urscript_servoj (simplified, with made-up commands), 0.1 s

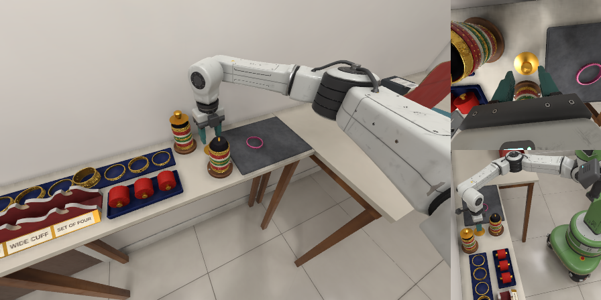R joints 50 83 -89 70 -98 88 31, 895 -114 968, 0 -1 -100, -17 -98 1, 49. Torso joints 454. Base. Camera 504 143 1377, 53 -45 -72, -64 -77 0
servoj([0.8655, 1.4420, -1.5594, 1.2300, -1.7033, 1.5364, 0.5397])
rq_move(121)
set_torso([0.454])
set_base([0.000, 0.000, 0.0000])

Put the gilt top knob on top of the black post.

servoj([0.8656, 1.4229, -1.5723, 1.2228, -1.7167, 1.5171, 0.5350])
rq_move(135)
set_base([0.000, 0.000, -0.0003])
